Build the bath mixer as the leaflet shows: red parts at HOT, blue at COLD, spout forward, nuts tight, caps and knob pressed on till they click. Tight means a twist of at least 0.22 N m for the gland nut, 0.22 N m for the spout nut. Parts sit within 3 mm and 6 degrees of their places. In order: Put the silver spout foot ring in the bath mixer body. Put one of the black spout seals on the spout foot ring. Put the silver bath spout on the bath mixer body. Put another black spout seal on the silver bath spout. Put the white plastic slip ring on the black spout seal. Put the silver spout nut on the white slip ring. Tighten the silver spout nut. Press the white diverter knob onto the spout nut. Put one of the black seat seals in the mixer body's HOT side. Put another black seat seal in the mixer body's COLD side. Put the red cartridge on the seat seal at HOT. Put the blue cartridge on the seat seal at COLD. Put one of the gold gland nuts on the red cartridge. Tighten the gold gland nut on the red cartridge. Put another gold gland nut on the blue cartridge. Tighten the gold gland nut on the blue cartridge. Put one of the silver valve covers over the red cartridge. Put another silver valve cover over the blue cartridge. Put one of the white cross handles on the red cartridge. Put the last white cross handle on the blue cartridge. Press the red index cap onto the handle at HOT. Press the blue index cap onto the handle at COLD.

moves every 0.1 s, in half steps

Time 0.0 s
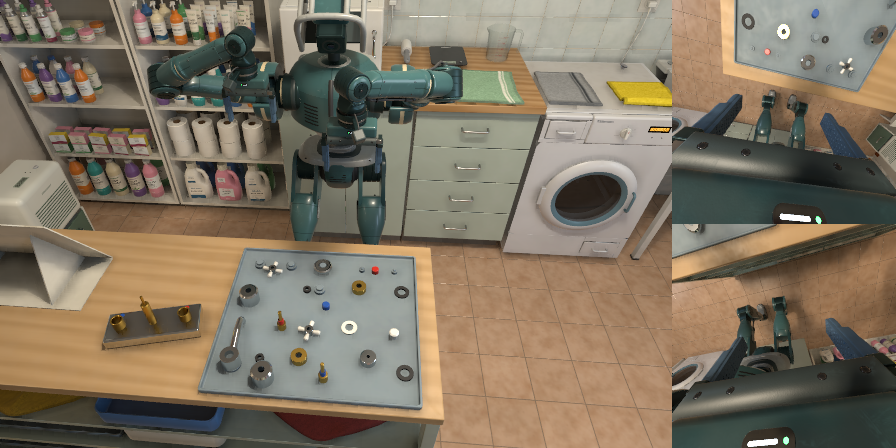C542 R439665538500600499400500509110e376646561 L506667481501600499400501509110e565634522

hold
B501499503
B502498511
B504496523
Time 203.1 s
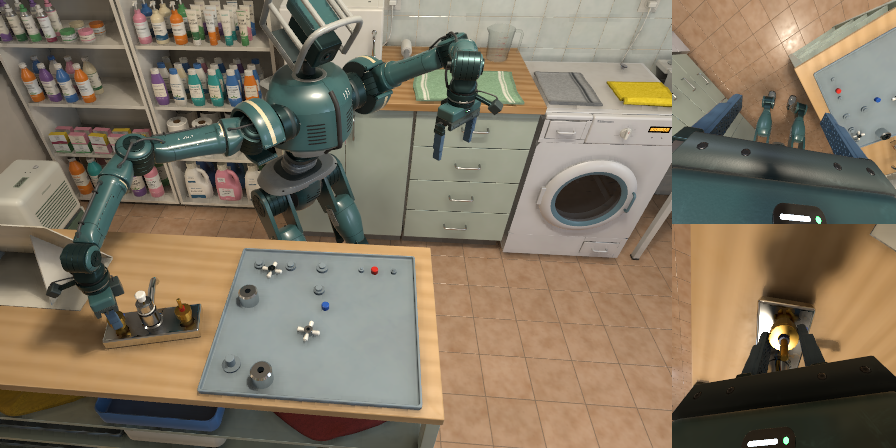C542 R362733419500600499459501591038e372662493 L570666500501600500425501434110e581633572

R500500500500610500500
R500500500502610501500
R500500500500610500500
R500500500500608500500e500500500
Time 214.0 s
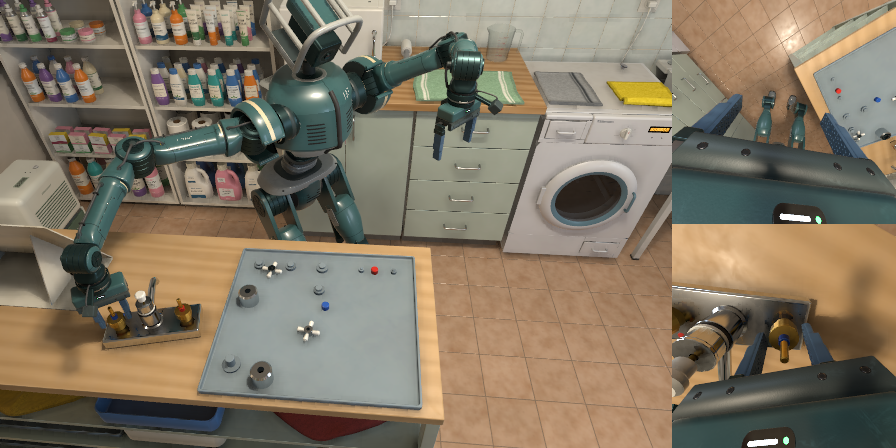C542 R361733419499600499417499445050e371664493 L570666500501600500425501434110e581633572

R500500500500386500500
R500500500500386500500
R500500500502386501500
R500500500502396501500
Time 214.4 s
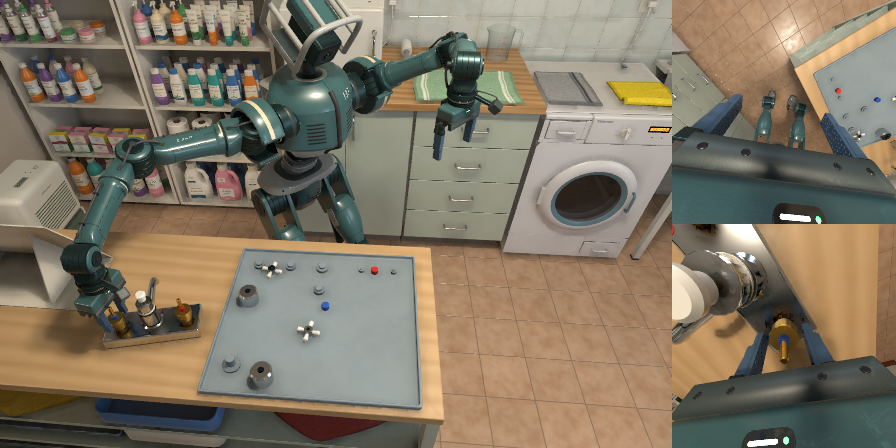C542 R361733419499600499487499401050e371665493 L570667500501600500425501434110e581633572

R500500500500434500500
R500500500500476500500
hold
hold
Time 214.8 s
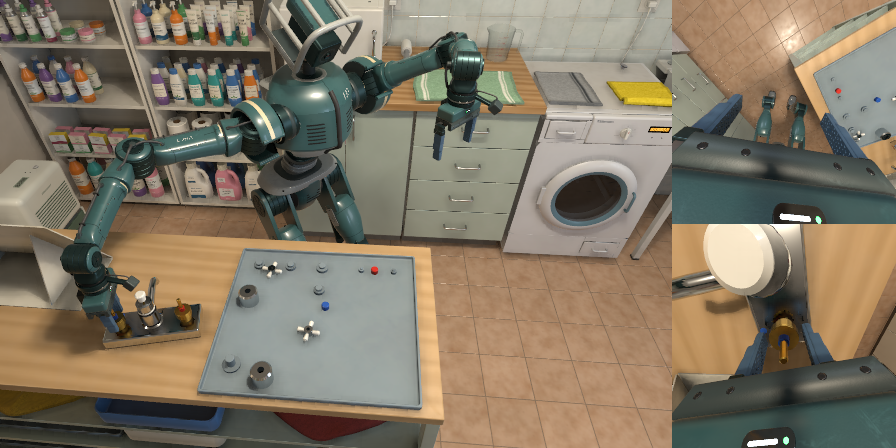C542 R362733419499600499517500401050e371665493 L570667500501600500425501434110e581633572

R500500500500502500472
hold
hold
hold
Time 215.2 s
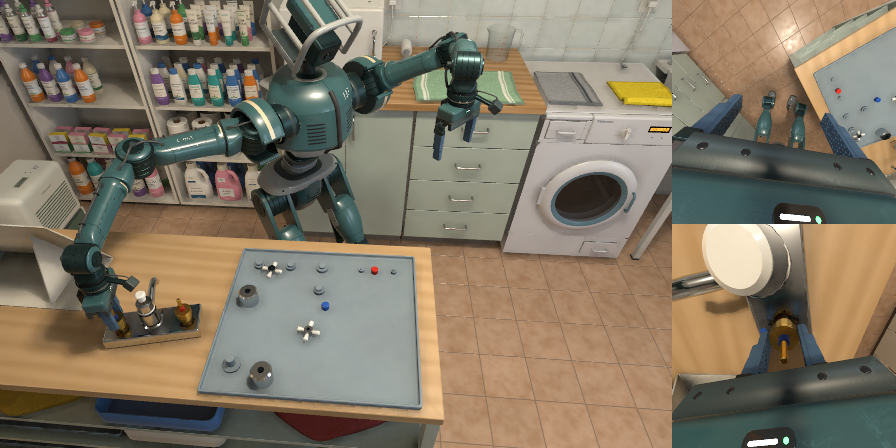C542 R362733419499600500516500401038e371665493 L570667500501600500425501434110e581633572

R500500500500508500500
R500500500500548500500
R500500500500592500500
R500500500500610500500
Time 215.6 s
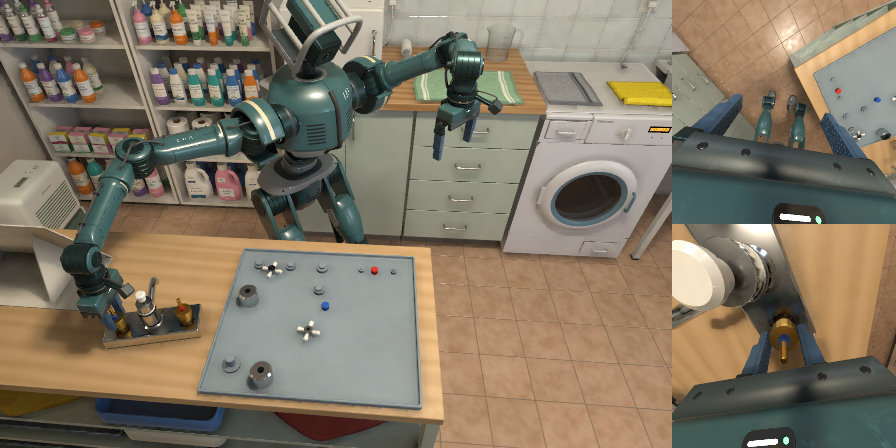C542 R362733419499600500481500402038e371664493 L570667500501600500425501434110e581633572

R500500500500614500500
R500500500499616502500
R500500500499616502500
R500500500499616502500e499502502
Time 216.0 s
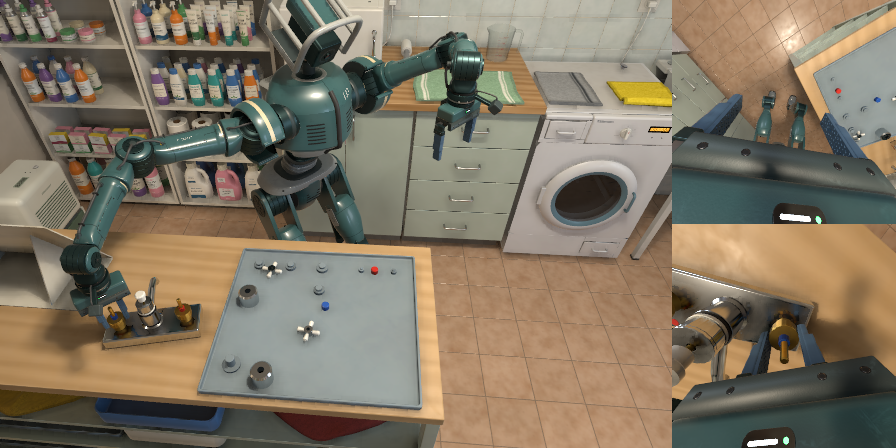C542 R362733419500600500419500442038e372663492 L570666500501600500425501434110e581633572

R500500500499616502500
R500500500499614502500
R500500500499616502500
R500500500499616502500
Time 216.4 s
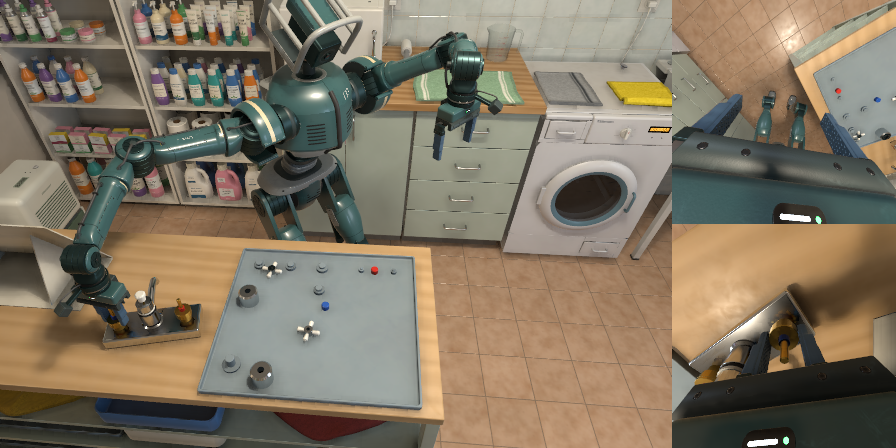C542 R361733419500600499406500535038e372663493 L570666500501600500425501434110e581633572

R500500500500616500500
R500500500500616500500
R500500500500616500500
R500500500500616500500
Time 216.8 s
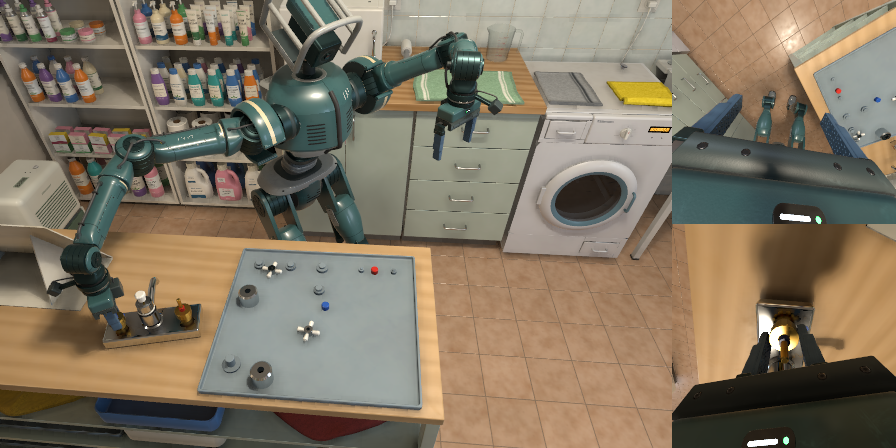C542 R361733419500600499467501594038e372662492 L570666500501600500425501434110e581633572

R500500500500616500500
R500500500500610500500
R500500500500602500500
R500500500500580500500
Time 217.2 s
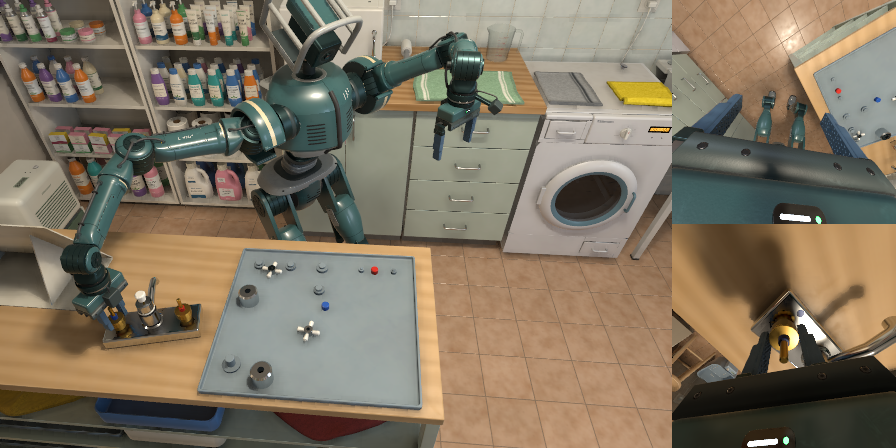C542 R361733419500600499547501588038e372661492 L570667500501600500425501434110e581633572

R500500500500556500500
R500500500500532500500e499504502
R500500500500514500500
hold
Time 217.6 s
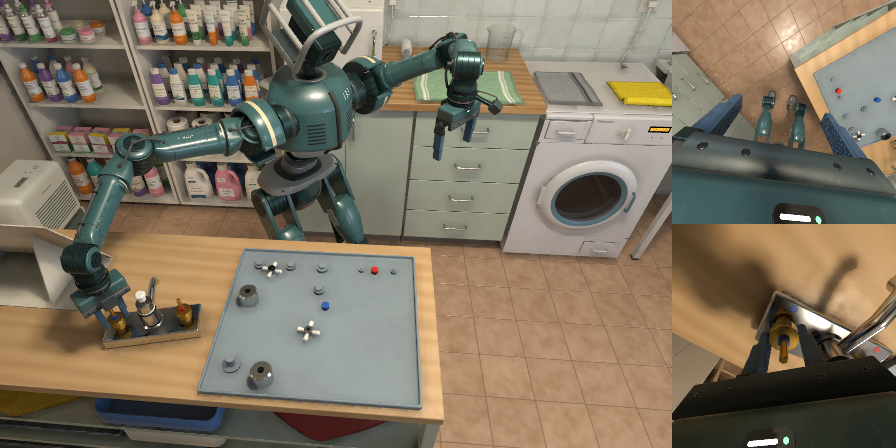C542 R361733419500600500568501573038e372661492 L570667500501600500425501434110e581633572

R500500500500504500500
hold
hold
R501500498500502500527
hold
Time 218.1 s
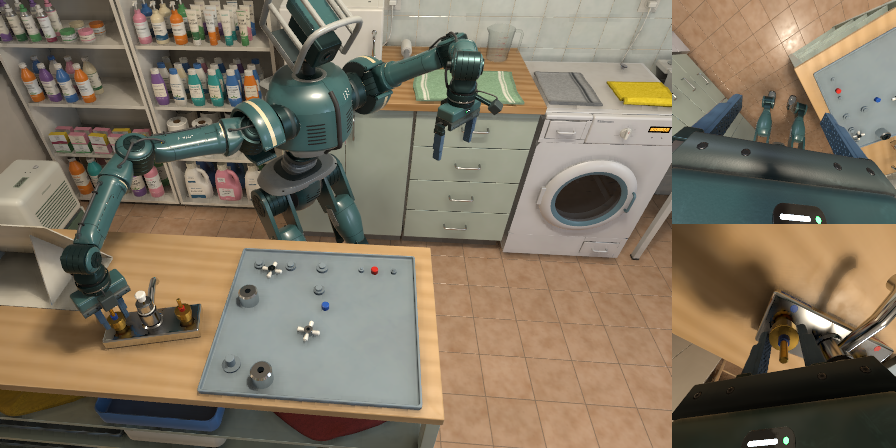C542 R361733419500600500569501573038e372661492 L570666500501600500425501434110e581633572

hold
R500502500500502500500
hold
R499500502
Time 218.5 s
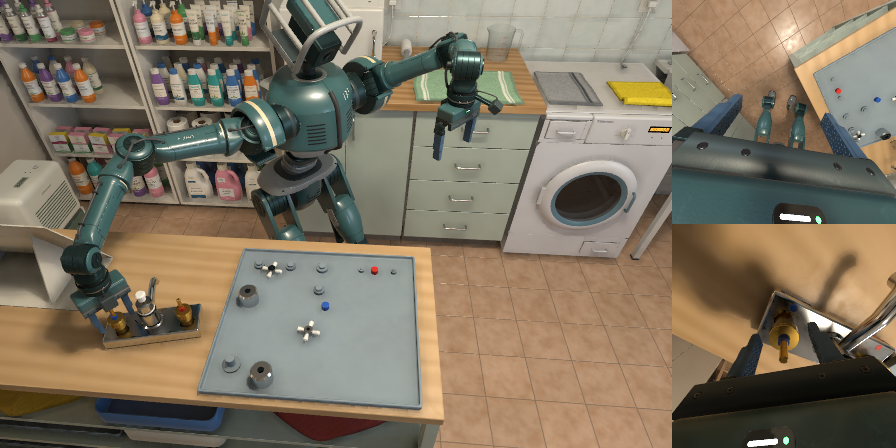C542 R362733419500600499570501572065e372661492 L570667500501600500425501434110e581633572

R499486502
R500464500
R501436498
R503412500
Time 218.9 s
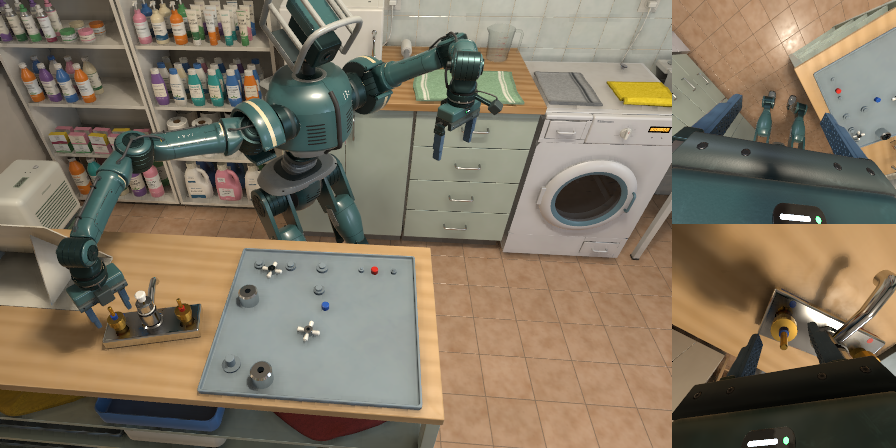C542 R362726419500600499570501572065e372660493 L570667500501600500425501434110e581633572

R513410503500482500500
R528428509500452500500
R550450514500428500500
R571470520501418498500
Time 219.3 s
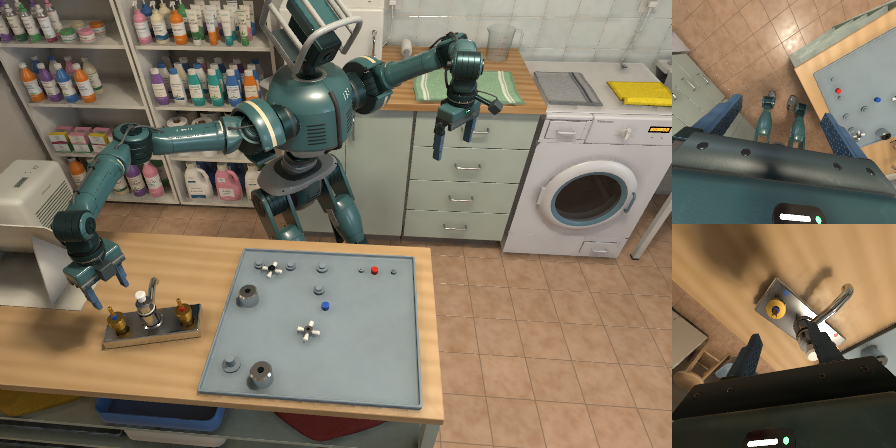C542 R368710421500600499544501590065e371656497 L570667500501600500425501434110e581633572

R585486524503420500500
R593496527500424500500
R593502527501422498500
R583504524501420498500
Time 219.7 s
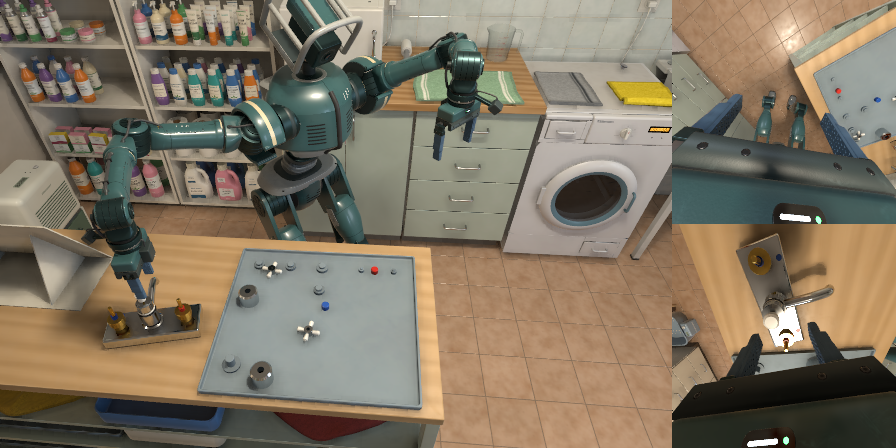C542 R385708426499600499492501600065e369654500 L570667500501600500425501434110e581633572

R571510520501418498500
R559516516501418498500
R562524518501418498500e500518490
R577530522501422498500
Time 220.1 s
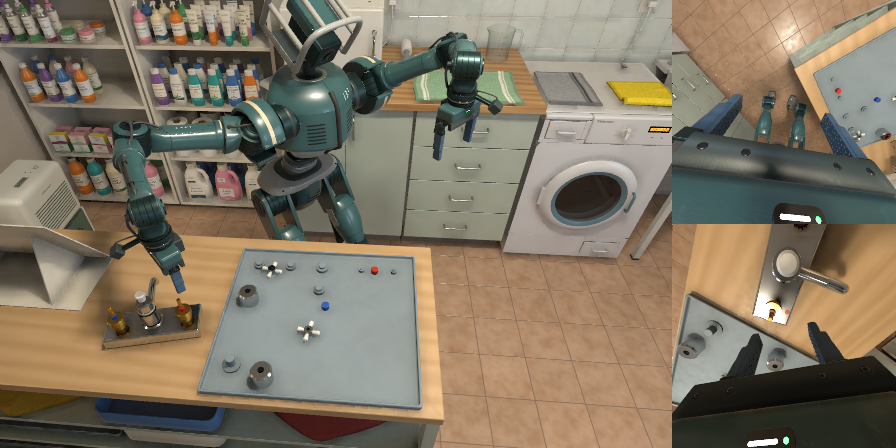C542 R402711431500600500430500571065e369657499 L570666500501600500425501434110e581633572

R588534524501424498500
R591536526501426498500
R587534525501426498500
R583534524500422500500
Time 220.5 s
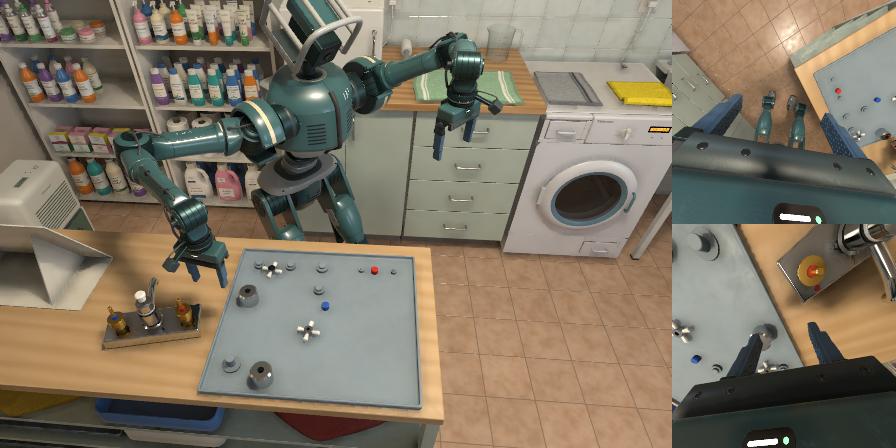C542 R421719436500600500402500521065e372660493 L570667500501600500425501434110e581633572

R581536523500418500500
R575542521501420498500
R556544516501440498500
R528538509500472500500
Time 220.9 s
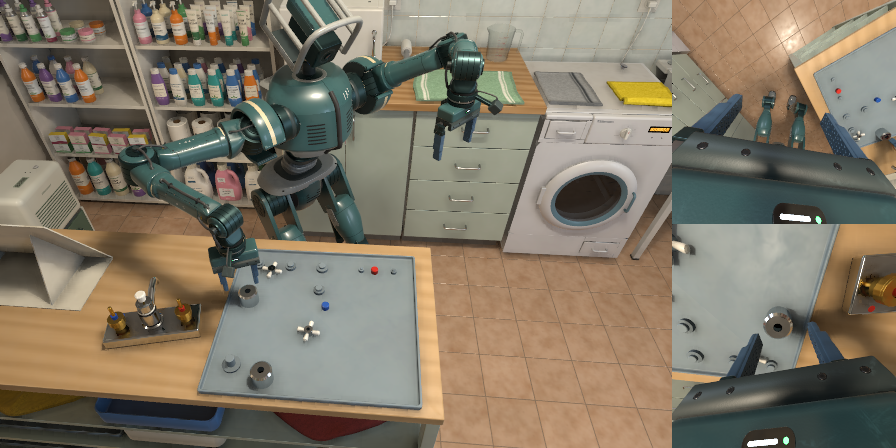C542 R437727441500600500406500466065e376666485 L570667500501600500425501434110e581633572

R508526503
R502514501
R500506500
hold
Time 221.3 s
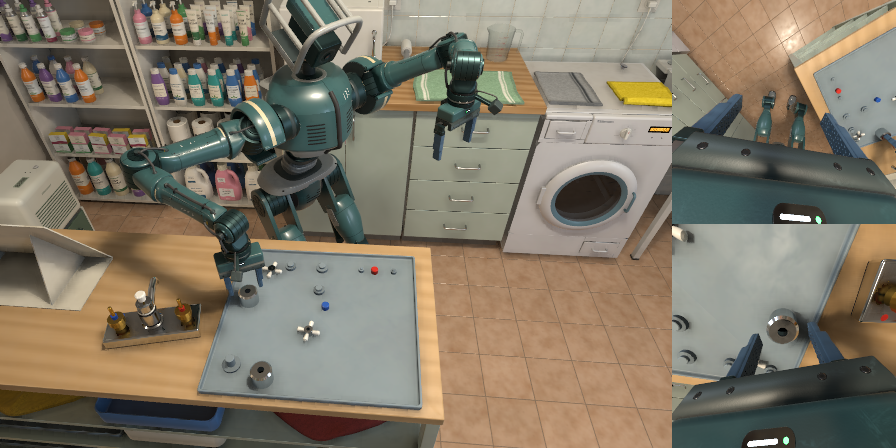C542 R438731441500600500407500463065e377666484 L570666500501600500425501434110e581633572

hold
R500500500
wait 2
R502514504
R501530508
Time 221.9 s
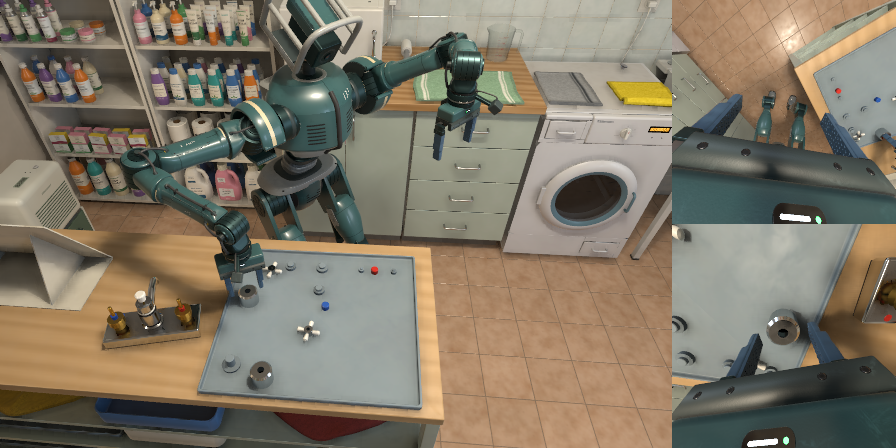C542 R438732442500600500407500463065e377666484 L570666500501600500425501434110e581633572

R502534507
R500528503
R500524500
R500518500
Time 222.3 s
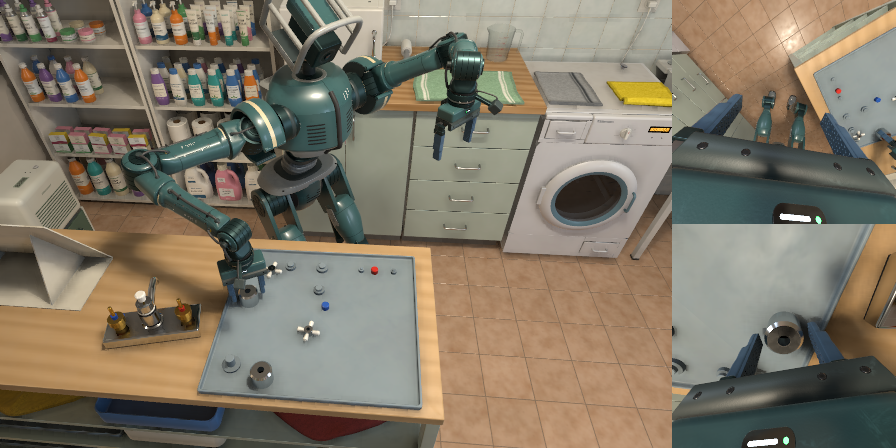C542 R438739443500600500407500463065e378667483 L570667500501600500425501434110e581633572

hold
hold
hold
R500500500501500498470
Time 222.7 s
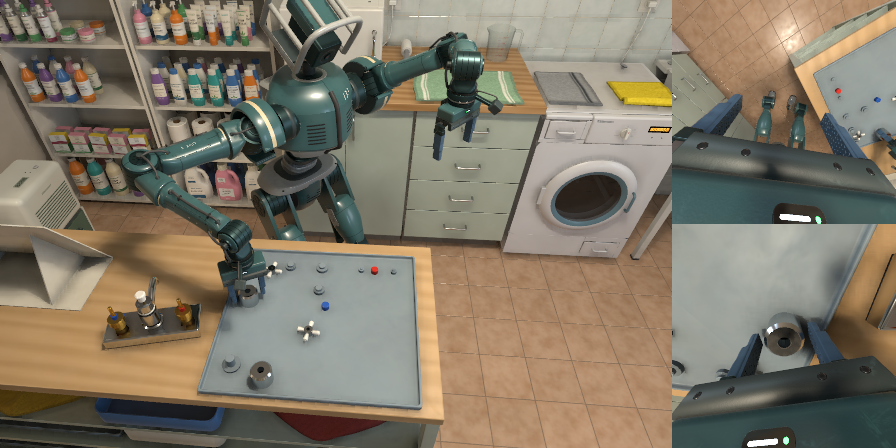C542 R438740443500600500407500463063e378667483 L570667500501600500425501434110e581633572

hold
R498500499500500500500
hold
hold
hold
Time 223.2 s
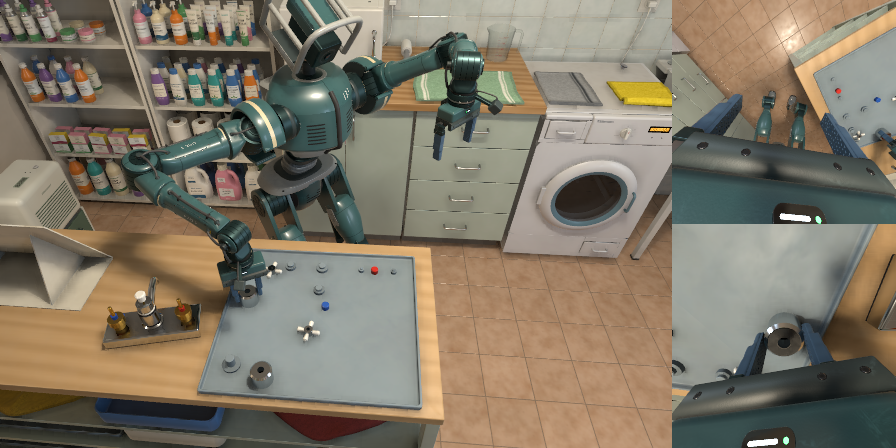C542 R438740443500600500407500463050e378667483 L570667500501600500425501434110e581633572

R498486499
R496462499
R481440492500504500500
R458428479500508500500
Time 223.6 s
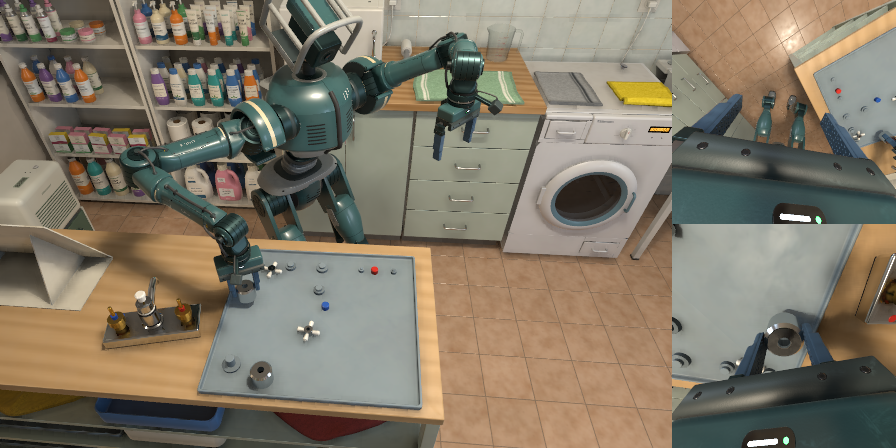C542 R436733442500600500407500464050e376665485 L570667500501600500425501434110e581633572

R438424469500512500500e480484532
R426426465500516500500
R420434463500516500500
R417440460500516500500
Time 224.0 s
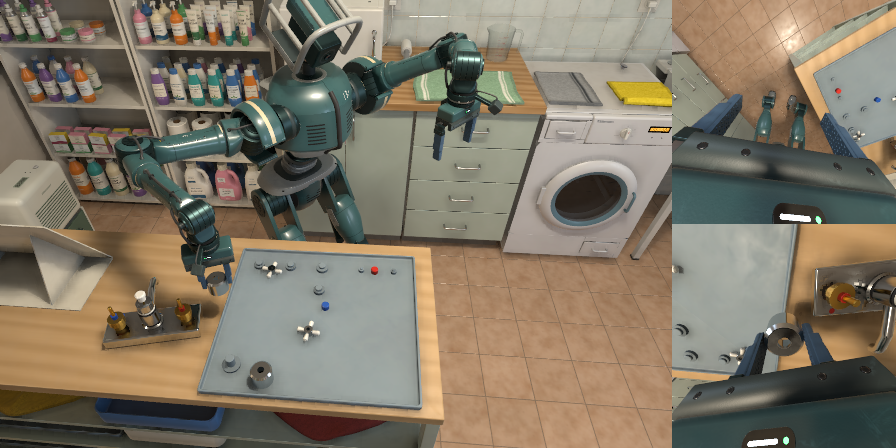C542 R421717434501600500403501475050e372661492 L570667500501600500425501434110e581633572

R415448459499516502500
R415460459499514502500
R432484467499512502500
R458510479
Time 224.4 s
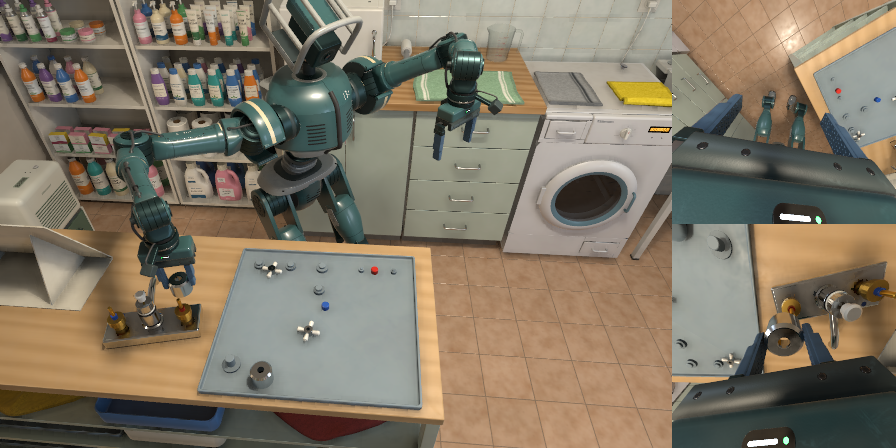C542 R403709426501600500401501485050e371660494 L570666500501600500425501434110e581633572

R482520491
R494514498500502500500
R500506500
R500504500
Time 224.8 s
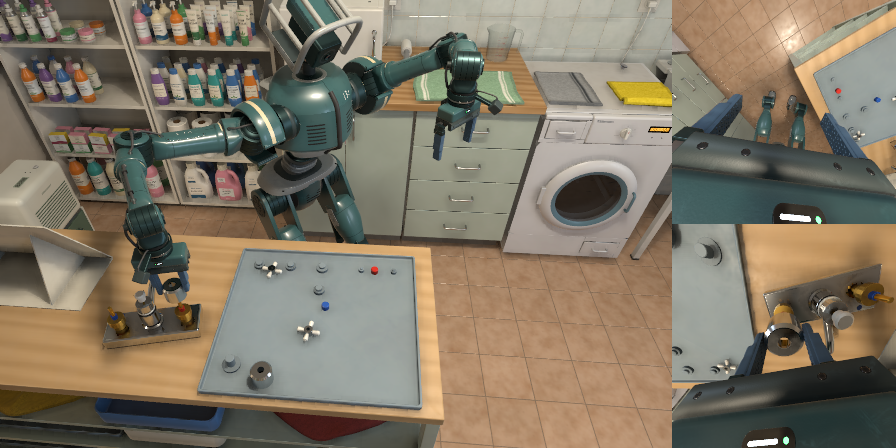C542 R401712425500600500401500487050e371660494 L570666500501600500425501434110e581633572

hold
hold
hold
hold
R501514498
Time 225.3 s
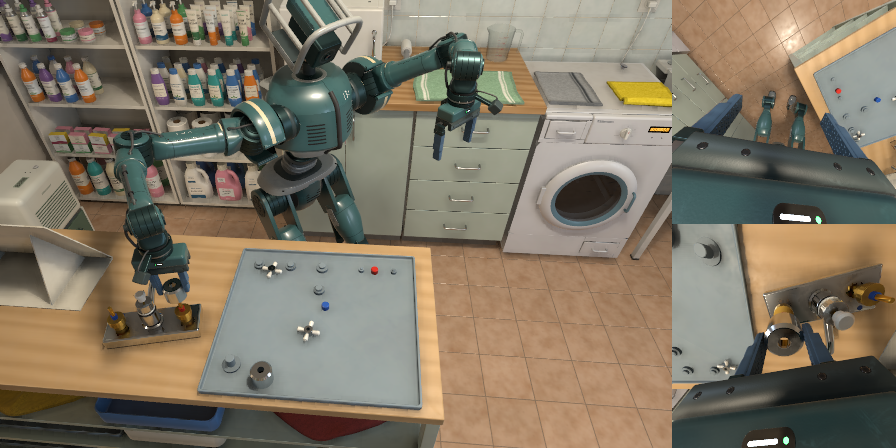C542 R401712425500600500401500487050e371660494 L570667500501600500425501434110e581633572

R502530497
R501542498
R500548500
R500550500
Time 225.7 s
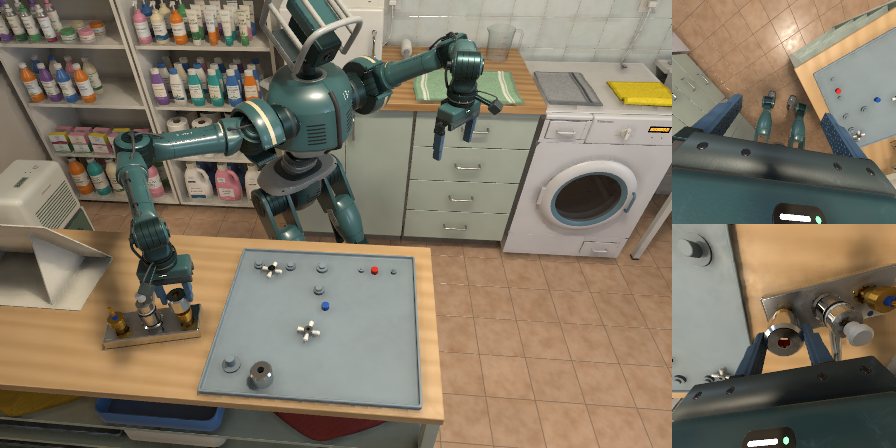C542 R401722424500600500401500487050e372660493 L570667500501600500425501434110e581633572

R500548500
R500544500
R500538500
R500526500
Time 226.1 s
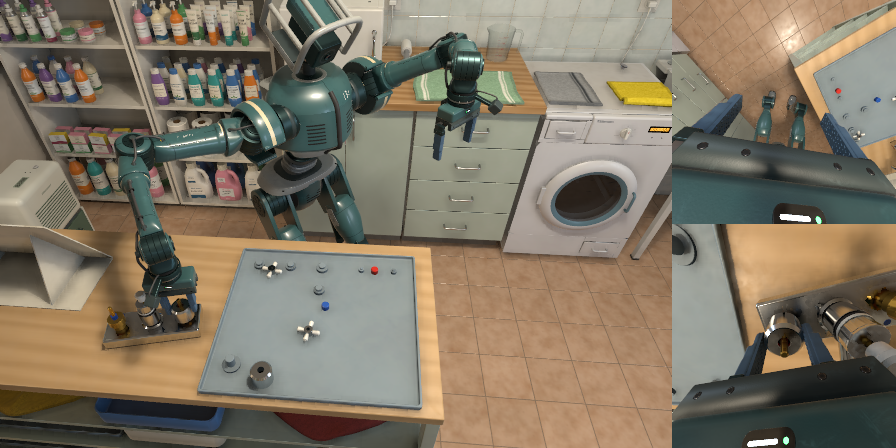C542 R401731424500600500401500486050e372661492 L570667500501600500425501434110e581633572

R500514500
R500506500
hold
R500500500
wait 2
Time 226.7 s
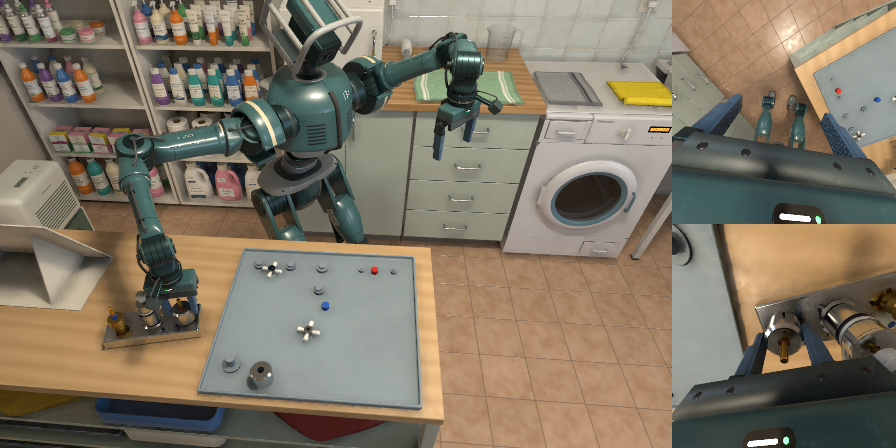C542 R401733424500600500401500487050e372661492 L570667500501600500425501434110e581633572

R500506500
R500510500
R500508500
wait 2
R500500500
hold
